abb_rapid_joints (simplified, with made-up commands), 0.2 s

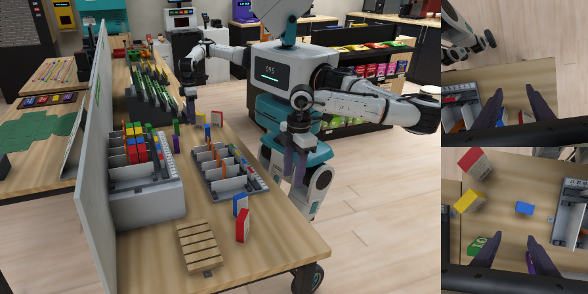R joints 101 80 -102 128 -89 87 63, 337 -333 119, 0 1 -100, 26 97 1, 60. L joints 97 82 -88 130 96 -96 -146, 328 341 163, 1 0 -100, 24 97 0, 54. Torso joints 396. Base. Camera 912 887 706, -45 -75 -49, -85 53 -3
T_ROB_R: MoveAbsJ [100.6,80.3,-102.0,128.0,-89.1,87.4,62.7], v10, fine, tool0;
T_ROB_R: g_MoveTo 59.7;
T_ROB_L: MoveAbsJ [96.8,82.5,-88.3,129.5,95.7,-95.8,-146.4], v10, fine, tool0;
T_ROB_L: g_MoveTo 53.7;
Set_torso [395.8];
Set_base [0.0,0.0,0.0];

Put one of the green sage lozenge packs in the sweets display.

T_ROB_R: MoveAbsJ [100.0,83.8,-100.5,119.7,-89.3,89.0,51.3], v300, fine, tool0;
T_ROB_L: MoveAbsJ [96.8,82.4,-88.3,129.5,95.6,-95.8,-146.3], v10, fine, tool0;
Set_base [-0.2,-0.1,0.0];
